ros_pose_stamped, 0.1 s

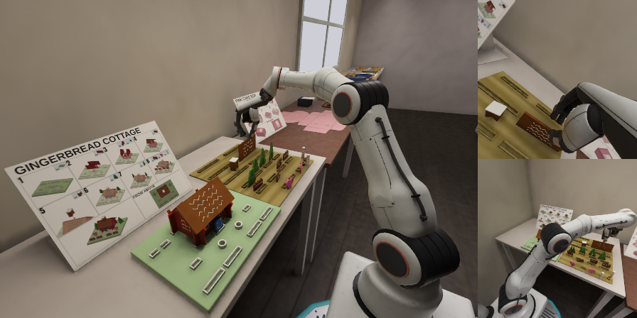R 706 -357 118, 6 1 -100, 100 7 6, 22, tips 21 45 177, 33 88 178, 9 88 178, -14 57 93, -30 56 85. Base. Camera 177 470 482, 51 -73 -46, -83 -56 -5
pose: {position: {x: 0.7065, y: -0.3574, z: 0.1177}, orientation: {x: 0.681, y: 0.731, z: 0.022, w: 0.018}}
gripper: {position: 0.0222}
thumb: {thumb_x: 0.0213, thumb_y: 0.0449, thumb_z: 0.1770}
index: {index_x: 0.0333, index_y: 0.0885, index_z: 0.1783}
middle: {middle_x: 0.0092, middle_y: 0.0884, middle_z: 0.1780}
ring: {ring_x: -0.0137, ring_y: 0.0569, ring_z: 0.0934}
little: {little_x: -0.0303, little_y: 0.0557, little_z: 0.0849}
base: {forward: 0.0000, left: 0.0000, turn_left: 0.000}

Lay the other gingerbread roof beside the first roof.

pose: {position: {x: 0.7068, y: -0.3574, z: 0.0984}, orientation: {x: 0.681, y: 0.731, z: 0.022, w: 0.018}}
thumb: {thumb_x: 0.0214, thumb_y: 0.0448, thumb_z: 0.1770}
ring: {ring_x: -0.0138, ring_y: 0.0569, ring_z: 0.0927}
little: {little_x: -0.0294, little_y: 0.0550, little_z: 0.0846}
